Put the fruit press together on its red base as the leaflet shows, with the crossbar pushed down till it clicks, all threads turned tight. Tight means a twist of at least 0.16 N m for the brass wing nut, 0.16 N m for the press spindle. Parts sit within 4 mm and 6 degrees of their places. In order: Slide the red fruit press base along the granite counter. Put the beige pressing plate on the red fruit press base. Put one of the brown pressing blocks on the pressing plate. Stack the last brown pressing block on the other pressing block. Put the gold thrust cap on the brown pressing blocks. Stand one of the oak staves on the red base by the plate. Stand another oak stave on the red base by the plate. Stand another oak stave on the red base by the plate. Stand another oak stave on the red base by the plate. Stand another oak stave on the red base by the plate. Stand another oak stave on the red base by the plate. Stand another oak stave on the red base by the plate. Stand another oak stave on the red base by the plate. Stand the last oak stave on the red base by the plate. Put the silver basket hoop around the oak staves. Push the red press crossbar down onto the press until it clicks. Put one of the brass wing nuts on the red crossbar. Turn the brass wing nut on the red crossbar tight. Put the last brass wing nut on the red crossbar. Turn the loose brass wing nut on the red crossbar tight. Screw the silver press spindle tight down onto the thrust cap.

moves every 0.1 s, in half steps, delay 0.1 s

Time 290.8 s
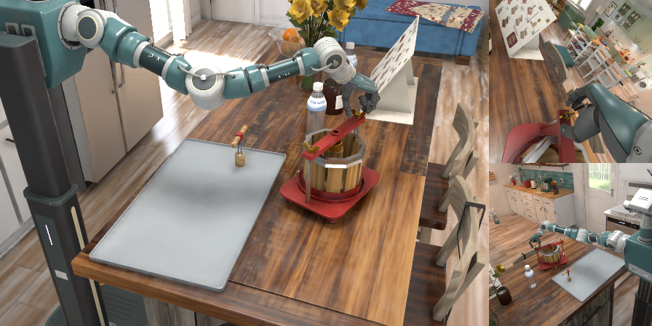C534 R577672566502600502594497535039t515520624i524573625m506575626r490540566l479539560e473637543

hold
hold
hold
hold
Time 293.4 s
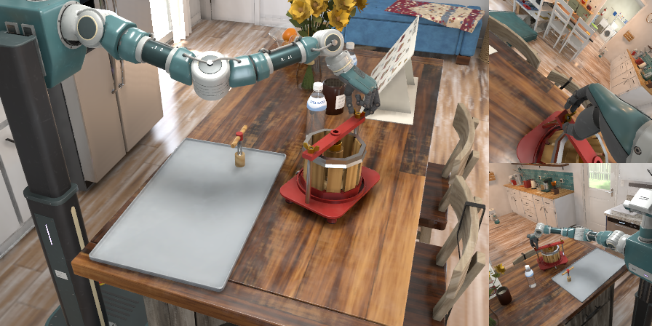C534 R578671566499600501595502468025t511526625i524565626m507566625r490540566l478539559e476631546

R496500499500524500500t509505500
R496500499502516501500t510506500m499498500
R496500499502512501500t511506499m499497500
R494500501500512500500t512507499
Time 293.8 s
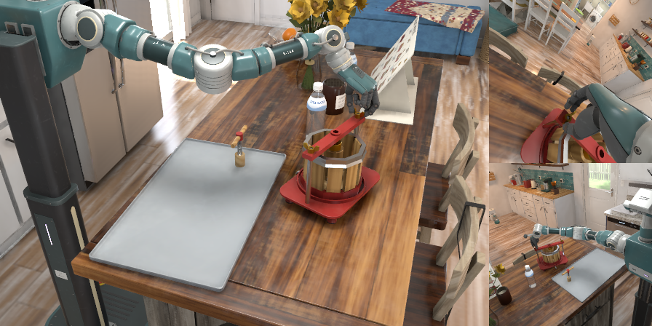C534 R578671566499600502589502454025t510526625i524565626m507567626r490540566l478539559e478628548

R494502501500512500500
R496498499500498500500t513508498m499497499
Rt513508498
Rt513509498
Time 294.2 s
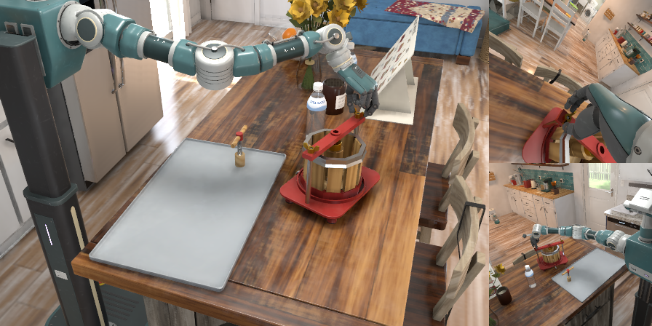C534 R578671566498600501588502452025t512526625i524565626m507566626r490540566l478539559e478627548

Rt513510498
Rt513510498
Rt513509498i500502500m499500499
R495498504500488500500t514502498i500508500m498506499
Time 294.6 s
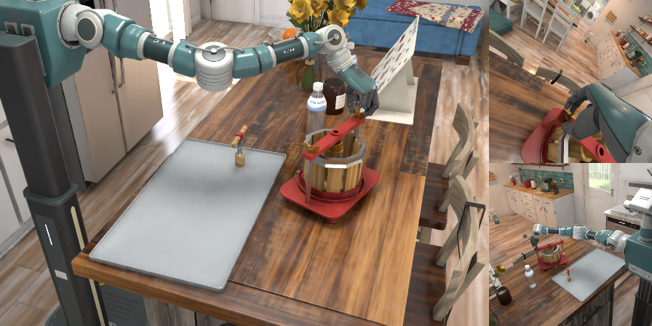C534 R578671566498600501588502452024t513526625i524565626m507566625r490540566l478539559e478627548

R495496504500476500500t514501498m498508499
R495494504501470498500t513500498m498508500
R495488506501470498500t510500499m500504501
R494472508500478497500t507500499m501501501
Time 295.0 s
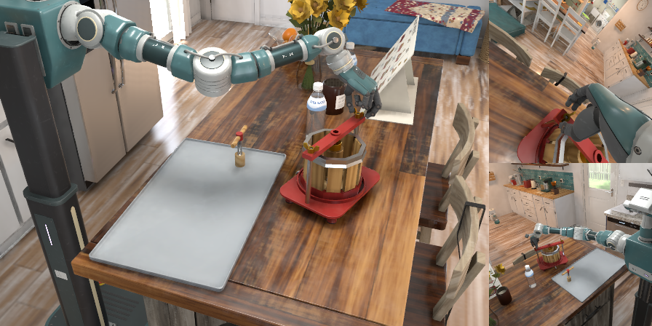C534 R578671565498600501595502468034t521524624i524573626m505574625r490540566l478539559e476632546

R491454508t504500500
R464446511500496500500t501500500m501499500
R432448511t492497501
R400474512500500500500t490497501e462558464
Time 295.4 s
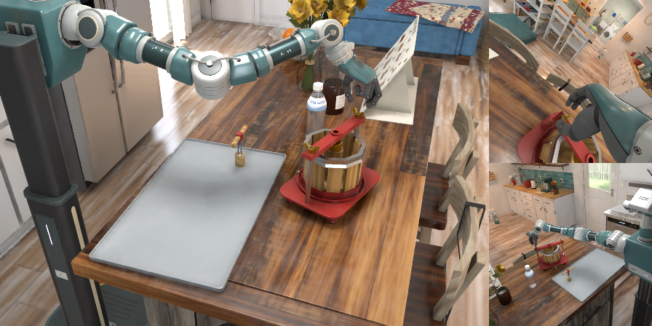C534 R574662568498600501597502475035t526523623i524573626m506574625r490540566l478539559e474636543

R381502515500506500500t491498501e450568460
R371524517499508502500e445572463
R371534520499508502500e443568469
R376542521500508503500e441560472
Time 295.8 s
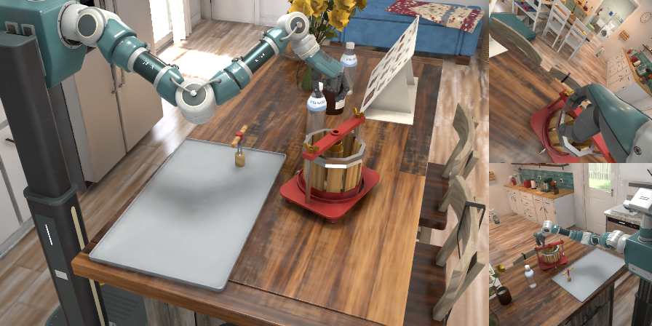C534 R549663571500600501596500470038t516520625i524573626m506574625r490540566l478539559e461652535

R379546521499510504500
R379548521499510504500
R379552521499508502500
R380556519499502502500e429542478
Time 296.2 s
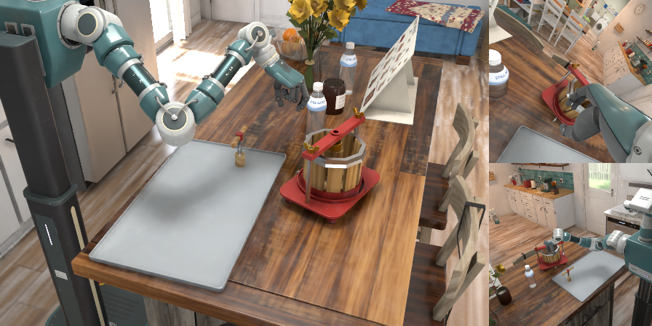C534 R523673575499600500593501463038t515520625i524573626m506574625r490540566l478539559e447664530

R381556520500496503500e424536475
R391558518500494503500e425530476
R405556516500494503500e430524479
R432548514
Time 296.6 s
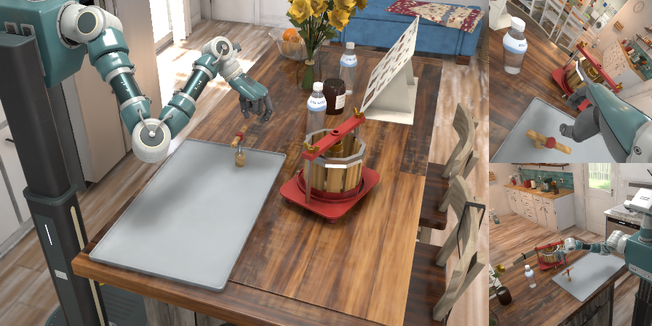C534 R500685579500600500594500465038t515520625i524573626m506574625r490540566l478539559e431670525

R460536510499498502500
R481520505499498502500
hold
hold
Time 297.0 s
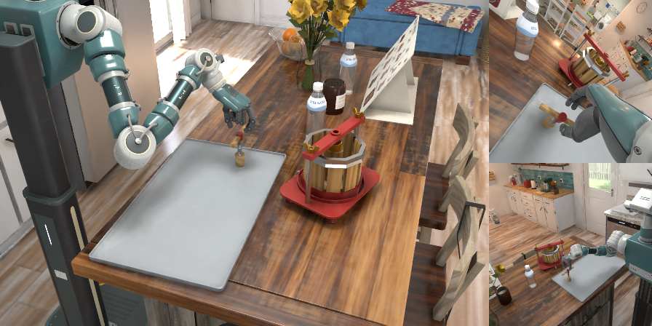C534 R492691580499600499594501466038t515520625i524573626m506574625r490540566l478539559e426672524

hold
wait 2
R500500503
hold
hold
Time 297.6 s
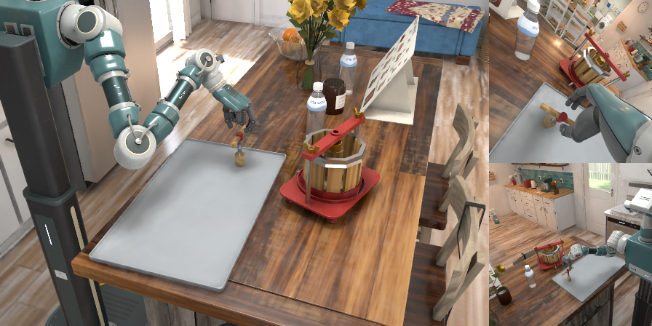C534 R492691580498600499594501466038t515520625i524573626m506574625r490540566l478539559e426672524

R499500502
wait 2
R499508502
R499520502
R499526502
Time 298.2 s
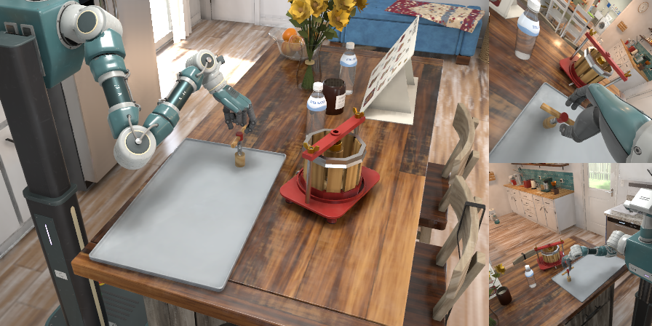C534 R493693580498600499594501467038t515520625i524573626m506574625r490540566l478539559e426672524

R497526500
R499522502
R499516502
R499508502
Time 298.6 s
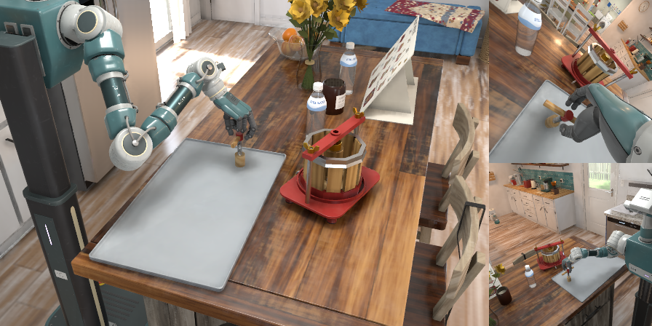C534 R493698580498600499594501467038t515520625i524573626m506574625r490540566l478539559e423673524

hold
hold
Rt500506500i500494500m500495500
hold
Ri500494500m500495500
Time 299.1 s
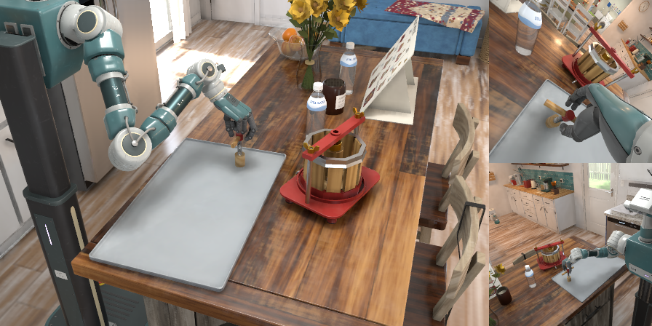C534 R493698580499600499594501466030t515524625i524569626m506570625r490540566l478539559e423673524

Rt500505500i500494500m500495500
Rt499505500i500494500m500495500
Ri500494500m500495500
Rt500505500i500494500m500495500
